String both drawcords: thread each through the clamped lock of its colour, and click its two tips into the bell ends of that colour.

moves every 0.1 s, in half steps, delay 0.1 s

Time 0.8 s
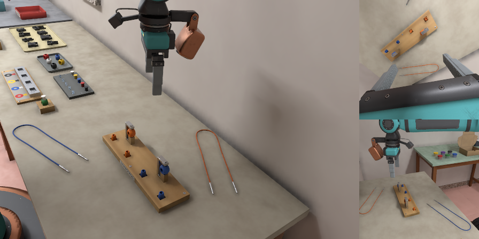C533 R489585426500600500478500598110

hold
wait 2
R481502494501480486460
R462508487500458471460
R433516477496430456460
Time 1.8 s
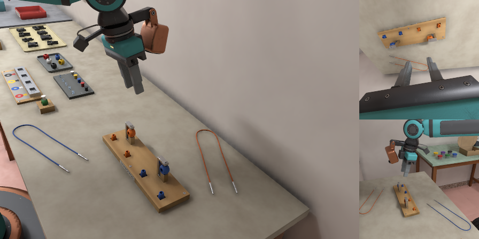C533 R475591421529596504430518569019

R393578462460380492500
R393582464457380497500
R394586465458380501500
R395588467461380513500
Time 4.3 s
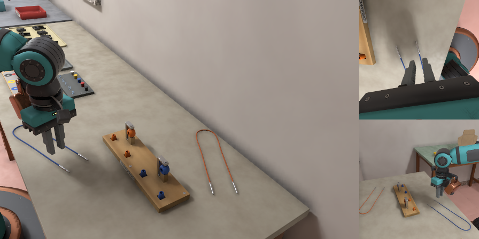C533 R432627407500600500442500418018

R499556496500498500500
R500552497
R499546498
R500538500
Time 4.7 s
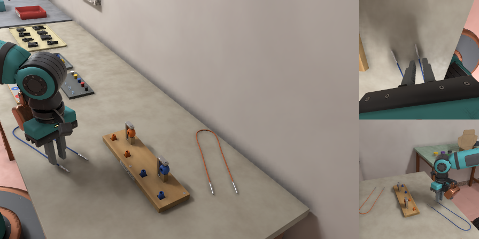C533 R432637407500600500443500418018

R500526500
hold
hold
R499500498499500498482
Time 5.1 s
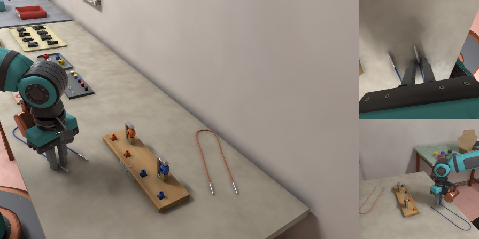C533 R432640407500600500443500418018

hold
hold
hold
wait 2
R503470501501508494500
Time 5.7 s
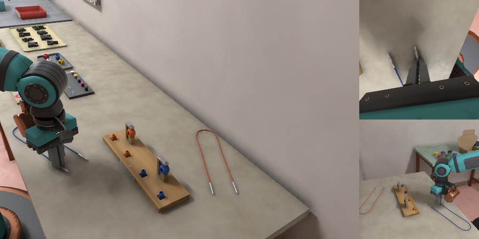C533 R432640407500600500443500418004

R509438499501520487500
R527402493505540472500
R552386483507560460500
R586394469510574457500
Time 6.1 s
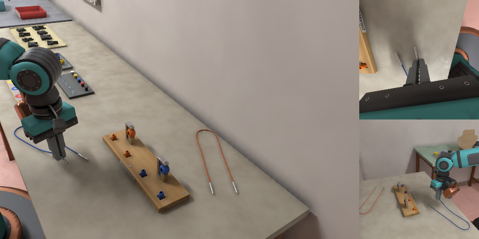C533 R436627406513599500429510431004

R615416456514580460500
R638448450515580471500
R649472448519582481500
R657490455521582488500
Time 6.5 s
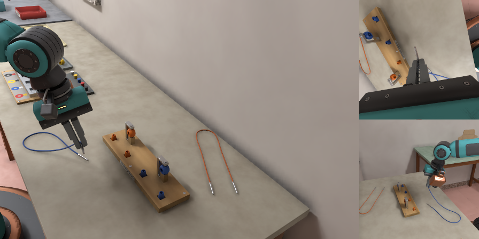C533 R457616398531595498409529471004

R659496466524582491500
R661500486526580492500
R658500505528580493500
R655502526530580501500
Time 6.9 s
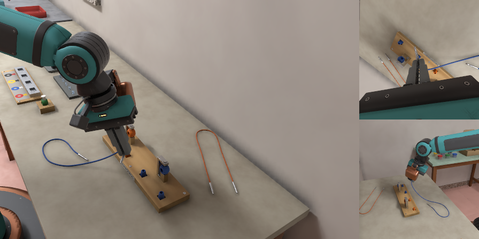C533 R484615395533594497408533521004

R647504543529580510500
R634512551526576524500
R615522551521572536500
R582536539514562541500
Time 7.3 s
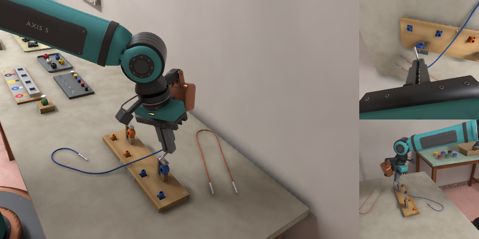C533 R507617402521598499425517564004

R549548521507552539500
R514552506504536530500
R492546493503522518500
R488530493
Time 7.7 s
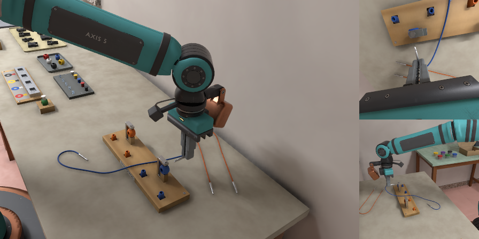C533 R513625404502600500441501581004

R491514496499504504500
hold
R497500500
R497498500500500500500
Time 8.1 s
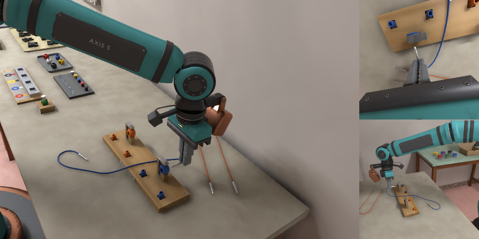C533 R512628404500600499442500582004

hold
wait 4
R490498498
R481498492
R475498487
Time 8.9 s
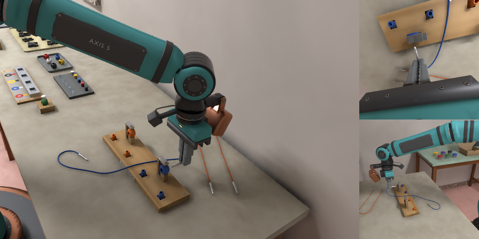C533 R511628403500600499442500582004

R473498483
R473498483
R474498482
R473498483
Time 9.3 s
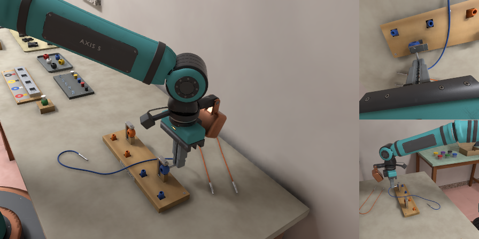C533 R507628401500600500442500582004

R474498484
R482496490
hold
hold
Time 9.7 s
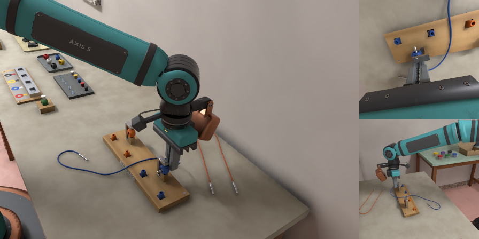C533 R504628398500600500442500582004

hold
R497498500500500500514
hold
hold
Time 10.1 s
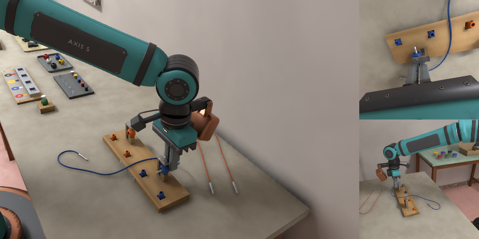C533 R503628398500600499442500582018

hold
R499494502500500500506
R500472503
R502450501501500498500
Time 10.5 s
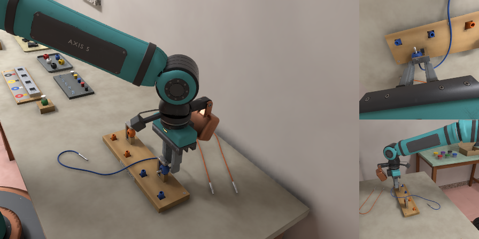C533 R504627398499600500442500582024

R497442498503500495500
R487448494507500490500
R468464480513500482500
R451480468520502472500
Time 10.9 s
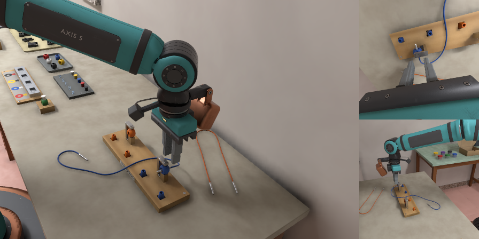C533 R502618397504600503442500582024

R448494466521502471500
R458508473516500474500
R479530485509500484500
R493550495
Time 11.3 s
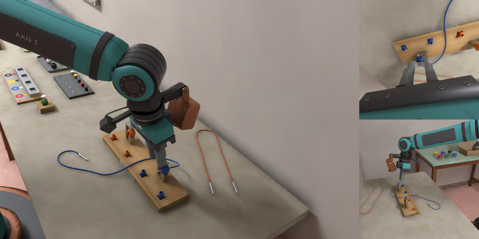C533 R495619392519597513443500582024

R503554502
R504546505
R502528504
hold
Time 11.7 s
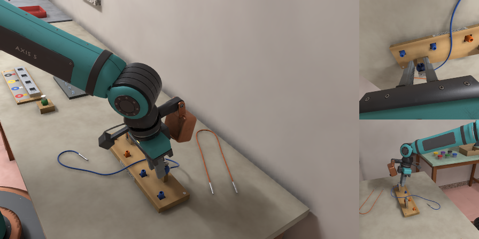C533 R496628393520597513443500582024

hold
hold
hold
R499498502500500500476
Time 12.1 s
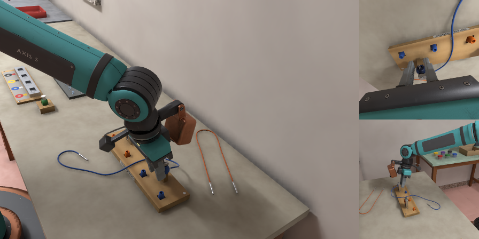C533 R496628393520597513443500582024

hold
hold
hold
R487498494
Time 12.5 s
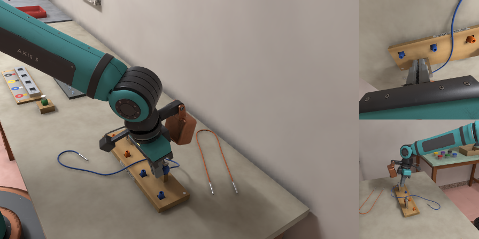C533 R496628393520597513443500582003

R469498481
R453506470
R446518462
R449530465500500500500
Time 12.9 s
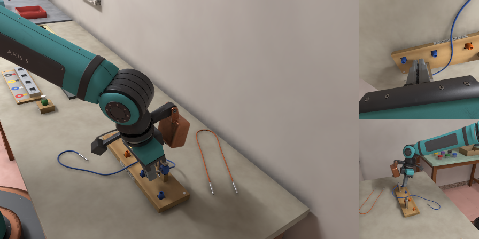C533 R490630389520597514443500582003

R456536469
R468532480
R481518489
R491506496500500500519
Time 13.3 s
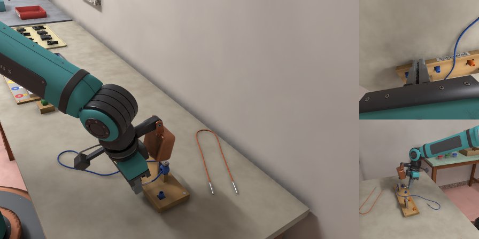C533 R484635385520597514443500582003

hold
R497498500
hold
hold
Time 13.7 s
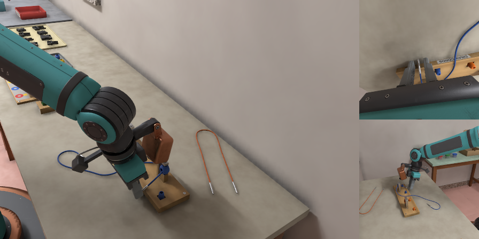C533 R484635384520597514443500582022

hold
R511494505492508511496
R524492512485514521500
R535496517485514521500
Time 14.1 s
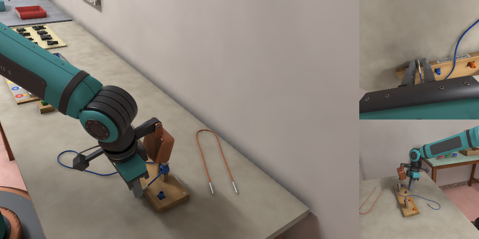C533 R485635385515598510446500584018

R536502518490510515500
R525502513
R512500507
hold
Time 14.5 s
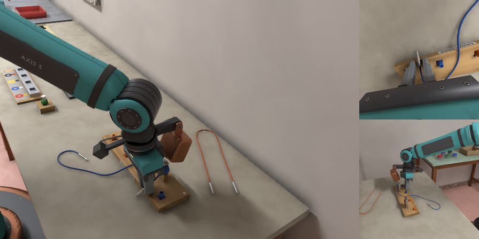C533 R490635387509599505449500586018

hold
R497498501500500500482
hold
hold
hold
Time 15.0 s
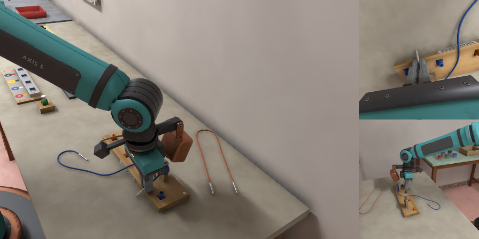C533 R490635387509599505449500586004

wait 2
R476488486
R455478469501500498500
R439466457504498493500
R441460454508498486500
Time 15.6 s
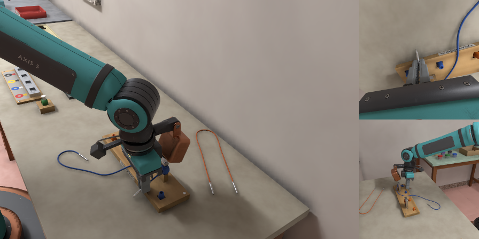C533 R486634384509599506449500586004

R466458466516498477500
R498460480524496463500
R530464497535494449500
R552464506542494434500
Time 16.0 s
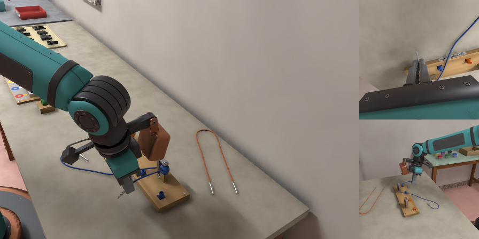C533 R482627379524596516447498585004

R560466509545494429500
R563470510545496427500
R559478508543496432500
R555488508536498440500
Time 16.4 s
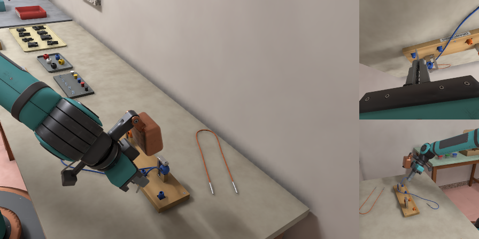C533 R492622381556572540443498582004

R545500509526498455500
R535512510517500473500
R523512509
R510508507
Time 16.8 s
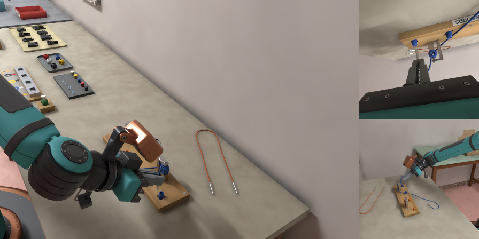C533 R499623382571550550443500582004

hold
hold
hold
R499504502
R499510502
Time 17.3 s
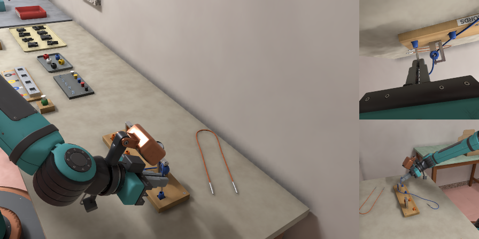C533 R500624383571549550443500582004

R499516502
R499518502
R497520500
R499520502
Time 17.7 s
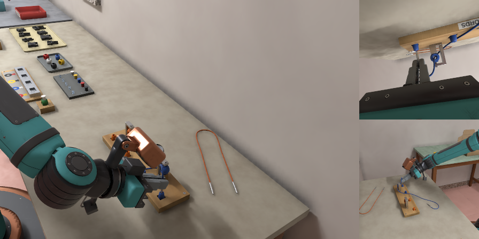C533 R500626383572548550443500582004

R499518502
hold
hold
hold
